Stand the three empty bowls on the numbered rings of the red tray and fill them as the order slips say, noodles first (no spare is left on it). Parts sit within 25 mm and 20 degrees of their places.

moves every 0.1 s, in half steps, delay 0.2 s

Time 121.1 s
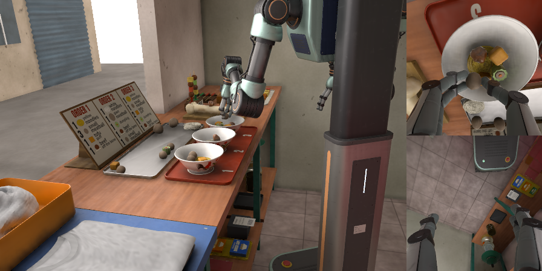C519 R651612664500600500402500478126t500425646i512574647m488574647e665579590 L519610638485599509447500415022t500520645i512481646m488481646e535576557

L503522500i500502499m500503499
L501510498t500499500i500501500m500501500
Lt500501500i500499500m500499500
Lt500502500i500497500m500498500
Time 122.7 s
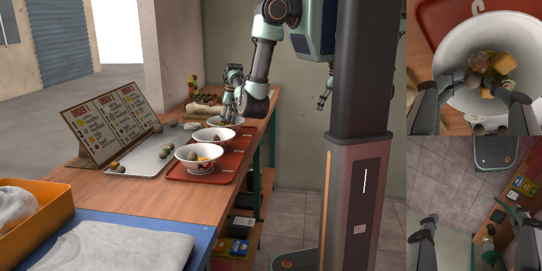C519 R651612664500600500402500478126t500425646i512574647m488574647e666579590 L520616638485599509446500416034t500525645i512475646m488475646e539577556

hold
L503496500m500501500
L502482504
L497466513500498500500t500504500i500494501m500497500
L489452538501490498500t500505500m500495500
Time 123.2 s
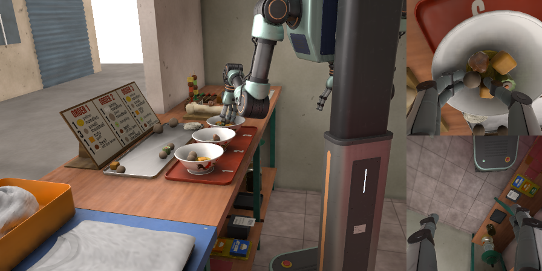C519 R651612664500600500402500478126t500425646i512574647m488574647e666579590 L520616638486599509446500416034t500525645i512475646m488474647e539577556

L483450562504478495500i500498500
L481456574508460491500
L481470574509442487500t500501500
L481478571510432485500t500501500
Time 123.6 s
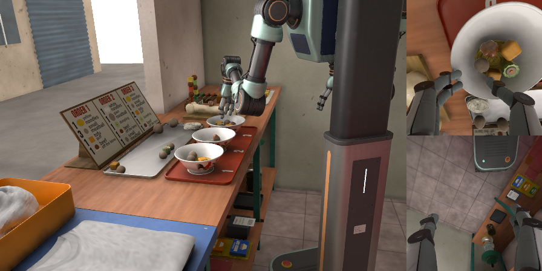C519 R651612664500600500402500478126t500425646i512574647m488574647e666579590 L518608646486599509453502412042t500530645i512470647m488471647e537576566

L481482568510432485500
L481482571509432484500
L483484569509432484500
L483484569509432484500
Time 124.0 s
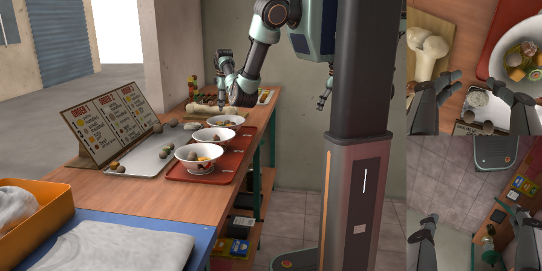C519 R651612664500600500402500478126t500425646i512574647m488574647e666579590 L514603662492599511498511401043t500531645i512470647m488470647e533572582

L481484571506430484500
L483486569504432483500
L483486569504432483500
L483486569503432481500
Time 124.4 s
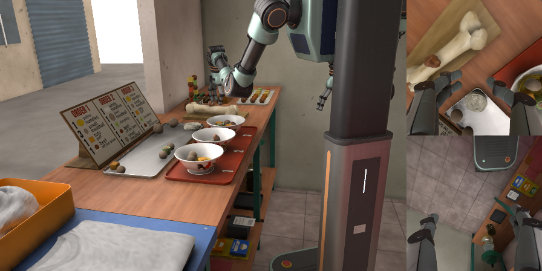C519 R651612664500600500402500478126t500425646i512574647m488574647e666579590 L510600678498599513549512413044t500531645i512470647m488470647e530566597

L483488569502436483500
L482492564500448487500
L486498554501466493500
L491504538501482496500
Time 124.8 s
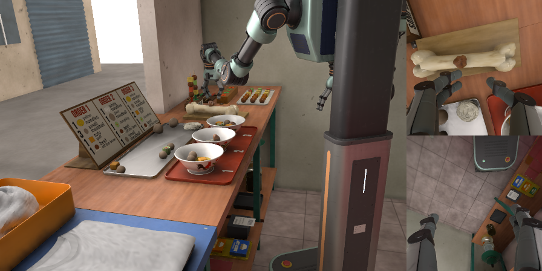C519 R651612664500600500402500478126t500425646i512574647m488574647e666579589 L506598693505599515585503447044t500531645i512470647m488470647e527555610

L497508519501492498500
L498504506
L500500500
hold
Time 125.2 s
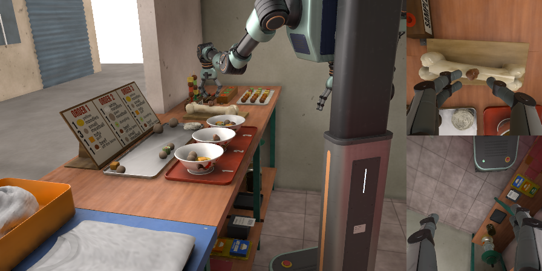C519 R651612664500600500402500478126t500425646i512574647m488574647e666579589 L504599702507599515593500463044t500531645i512470647m488470647e527547618

hold
L500512497
L500526497
L501536496
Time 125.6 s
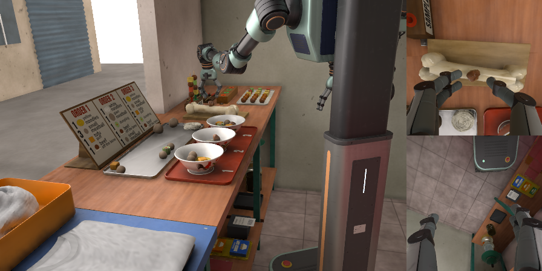C519 R651612664500600500402500478126t500425646i512574647m488574647e666579589 L503599703506599516593500463044t500531645i512470647m488470647e527547618

L501538496t500496500i500504500m500504500
L501534496t500488500i500512500m500512500
L501520498t500488500i500512500m500512500
L501508498t500495500i500504500m500504500
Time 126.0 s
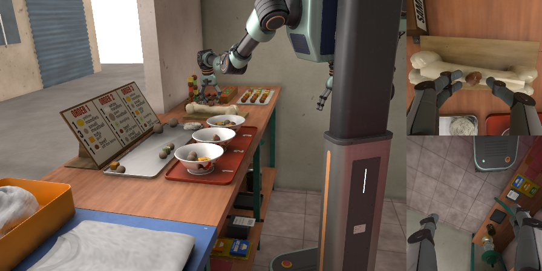C519 R651612664500600500402500478126t500425646i512574647m488574647e666579589 L503608702507599516593500463039t500529645i512472647m488472647e528547618

Lt500498499i500501499m500501499
Lt500494497i500502498m500504498
Lt500493497i500504498m500506498
hold
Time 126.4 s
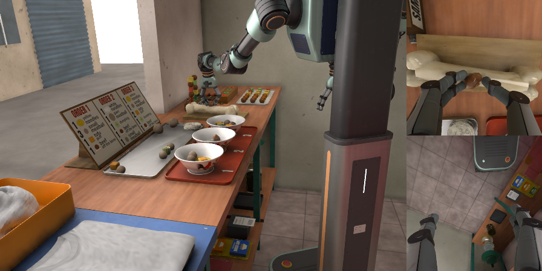C519 R651612663500600500402500478126t500425646i512574647m488574647e666579589 L503609702507598516593500462026t500522645i512480646m488478647e528547618

Lt500492498i500504499m500506498
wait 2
R504486495504500501500 L500484497
R505470491511502502500 L500468497
R507456485516502503500 L501452498t500494498m500504499
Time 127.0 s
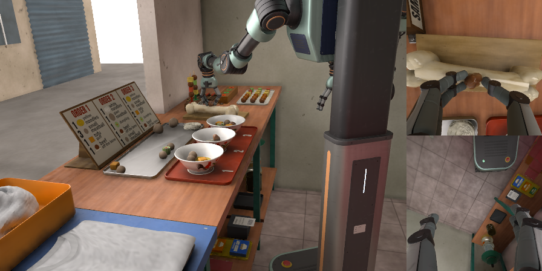C519 R651612664500600500402500478126t500425646i512574647m488574647e666579590 L503609702507599516593500462024t500521645i512480646m488479646e528547618

R510446482519502506500 L503444497t500496499i500503500
R511442481520502504500 L503452497
R513444479520502504500 L503468497
R511450481517502504500 L501482498
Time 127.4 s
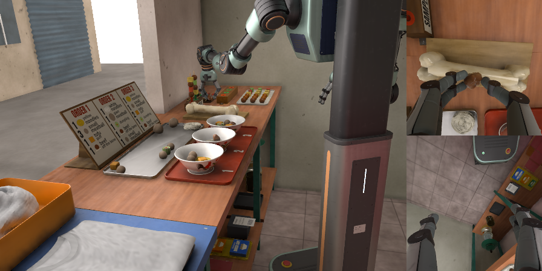C519 R653602661497599512402500480126t500425646i512574647m488574647e667579584 L503600702506598516593500463024t500521645i512480646m488480646e527547618

R507460485513502503500
R505476491
hold
hold
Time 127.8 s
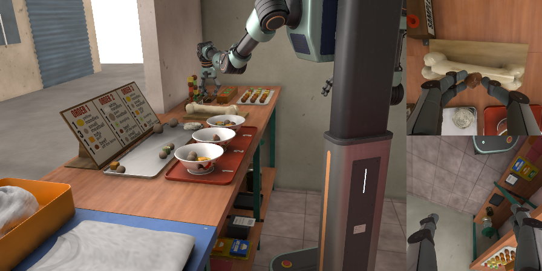C519 R654592658495597524402500481126t500425646i512574647m488574647e668578578 L503597702506599516593500463024t500521645i512480646m488480646e527547618

L501498498
hold
hold
R501498496
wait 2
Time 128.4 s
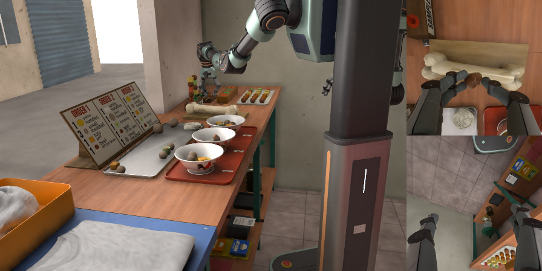C519 R655592658495597524402500481126t500425646i512574647m488574647e669578578 L503597702506599516593500463024t500521645i512480646m488480646e527547618

hold
B501499502
B503497508
B507493518
B511489528
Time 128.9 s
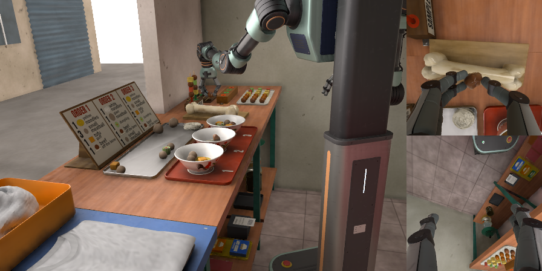C519 R654592658495597524402500481126t500425646i512574647m488574647e669578578 L503597702506599516593500463024t500521645i512480646m488480646e527547618

B515485538
B517482545
B520480552
B524477561
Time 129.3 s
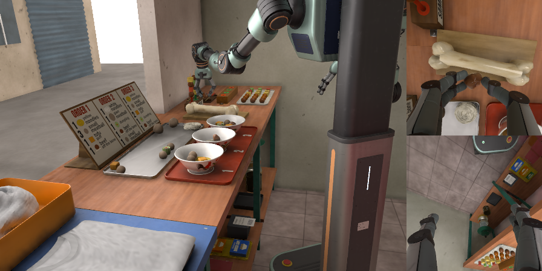C519 R649592665493597523404500473126t500425646i512574647m488574647e670578587 L495597698505598517595500470024t500521645i512480646m488480646e525547616

Lm500503500 B527475567
B529473573
B530473575
Lt500494499i500504499m500505499 B532471581
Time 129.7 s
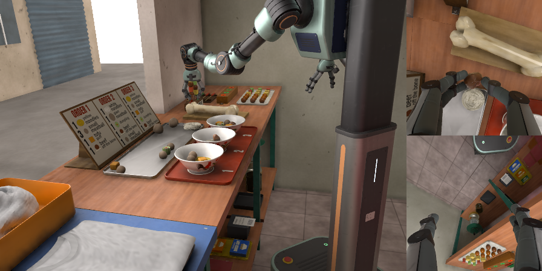C519 R637592681489597522410500457126t500425646i512574647m488574647e671578608 L479597686502598517599500487024t500521645i512480646m488479646e523547611

B532470582
B533469583
B533470582
B532471579
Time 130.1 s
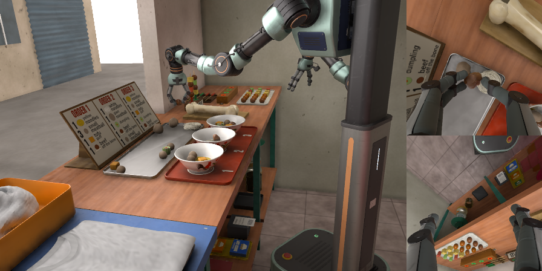C519 R616592699485597519422500437126t500425646i512574647m488574647e666578635 L461597667498599517599500511024t500521646i512480646m488480647e522547604

B531471578
B530472576
B527475570
B525477564
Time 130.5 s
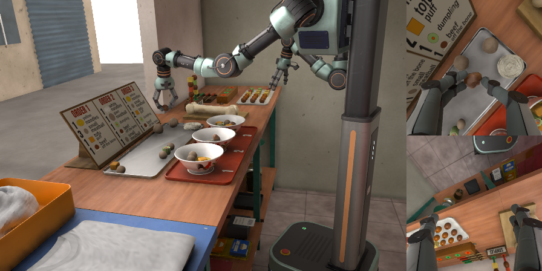C519 R591592711481597514439500420126t500425646i512574647m488574647e654578661 L448597643494599516594500534024t500521646i512480646m488480647e522547596

B522479557
B519481551
B516484542
B513487533
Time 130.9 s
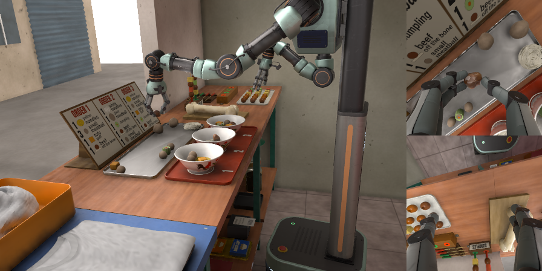C519 R569592716478597510456500410126t500425646i512574647m488574647e641578679 L442597622491599515586500551024t500521646i512480646m488480647e523547590

B509491523
B505494514
hold
hold
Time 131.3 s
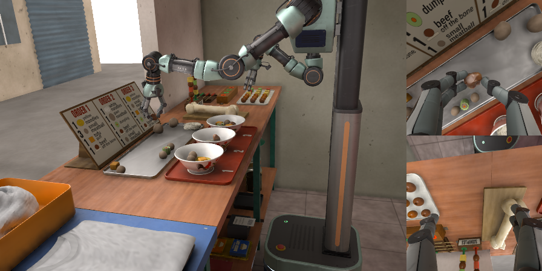C519 R556592717477597508465500406126t500425646i512574647m488574647e632578687 L440597610490599514580500560024t500521646i512480646m488480647e525547587

hold
hold
hold
L508496494
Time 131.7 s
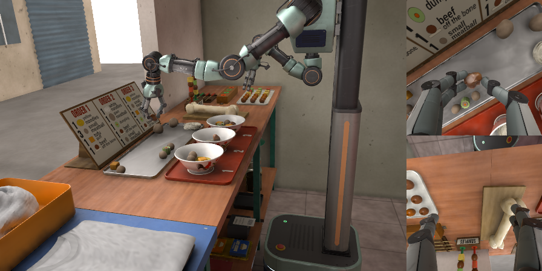C519 R556592717477597508466500406126t500425646i512574647m488574647e632578688 L441597609490598514579500561024t500521646i512480646m488480647e525547586

L517492483500502500500
L530492465499510502500
L543496450497520500500
L554502441496536499500
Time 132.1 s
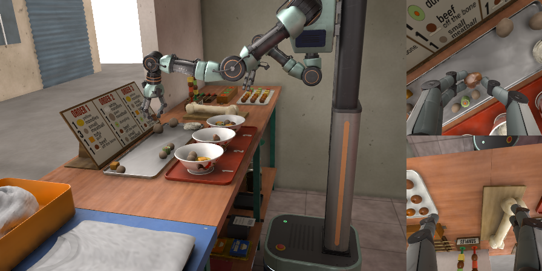C519 R555592717477597508466500406126t500425646i512574647m488574647e632578688 L442597607490598514580500560024t500521646i512480646m488480647e526548585

L559506432494550498500
L563510427494560498500
L563510427495562496500
L563508427497564497500
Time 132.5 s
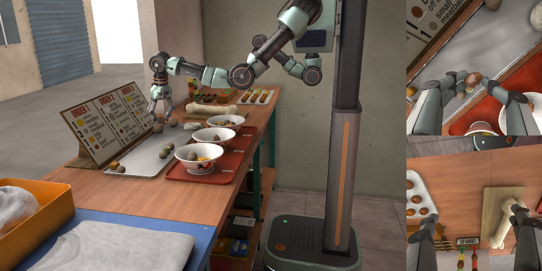C519 R556592717477597508466500406126t500425646i512574647m488574647e632578688 L452597595493599513592502539024t500521646i512480646m488480647e533556574

L563508427497564497500t500493498i500505499
L563508427500564497500i500504499
L563508427500564497500t500493497i500505498m500506498
L563508427500564497500t500494498i500504499m500505499
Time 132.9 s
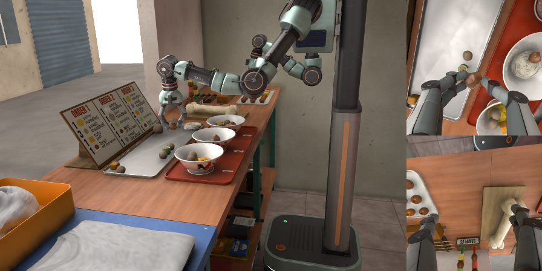C519 R556592717477597508466500406126t500425646i512574647m488574647e631578688 L465600579500599511600501493023t500521646i512480646m488480647e542559558

L561510429503562497500t500493497
L563510427504564495500t500494498
L561510429504562495500
L559516432505556497500i500505498m500506498
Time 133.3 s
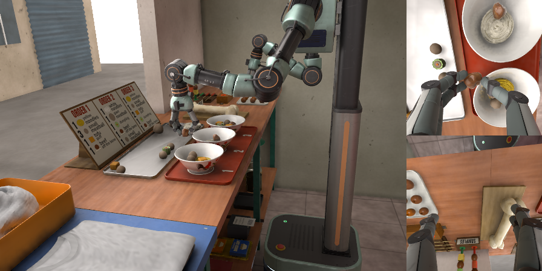C519 R556592717477597508466500406126t500425646i512574647m488574647e631578689 L478602563507599510586499448023t500520645i512480646m488479647e551556540

L556524435504548498500i500505499
L550532445503532497500t500495498i500504499m500505499
L539536457501518498500
L525538474t500494498m500504499
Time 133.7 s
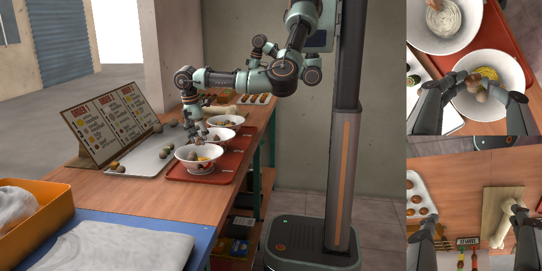C519 R556592716477597508466500406126t500425646i512574647m488574647e631578689 L490606548513599509558500418023t500521645i512481646m488480647e560547525

L517536483t500496499i500503499m500503499
L511530494t500499500i500501500m500501500
L504518498t500501500i500499500m500499500
L503508500t500502500i500498500m500498500
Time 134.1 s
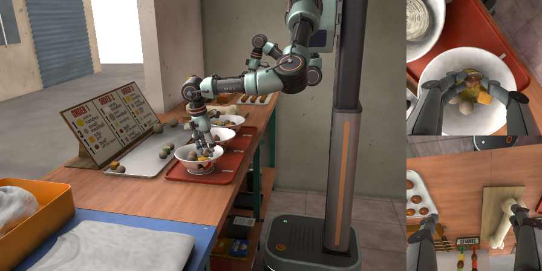C519 R556592716477597508466500406126t500425646i512574647m488574647e631578689 L496614542515598509551500414024t500521645i512480646m488480647e565545521

Lt500503500i500496500m500496500
Lt500504500i500496500m500496500
hold
Li500498500
